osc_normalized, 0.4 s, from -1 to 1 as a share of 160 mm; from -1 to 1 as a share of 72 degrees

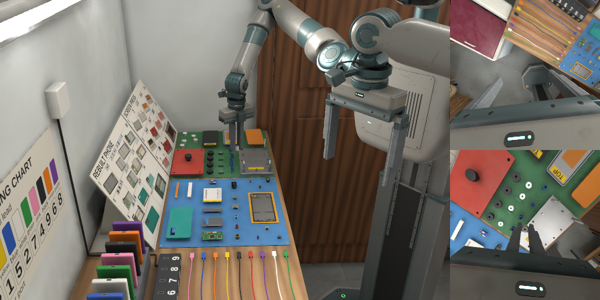R 204 -586 83, 0 -1 -100, -99 12 0, 19. L 500 153 426, 0 0 -100, 0 -100 0, 128. Base. Camera 1152 577 843, -54 -70 -46, -79 62 -2

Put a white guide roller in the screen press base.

[-0.027, 0.136, -0.204, 0.000, 0.000, 0.000, 1.00, 0.000, 0.000, 0.000, 0.000, 0.000, 0.000, -1.00, 0.000, 0.000, 0.000]
